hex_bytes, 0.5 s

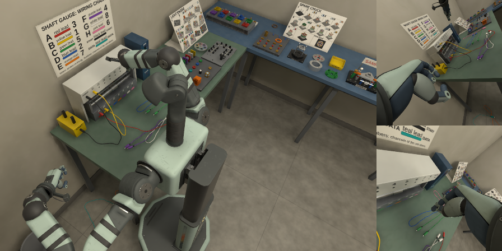R -251 903 1065, -17 99 3, 22 1 98, 0, tips 7 43 101, 16 33 101, 5 38 56, -8 35 48. L -433 1006 473, 18 91 37, 21 33 -92, 14, tips 14 -21 90, 14 -58 92, 5 -37 62, -8 -34 56. Base. Camera 2106, 7 79 62, 100 -8 0

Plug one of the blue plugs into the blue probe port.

662802CFC7E98128AFEDA7F273C8257E68C68268007F88418007EE837800800800800800800D5C800800800800800800800800800800800800800800800
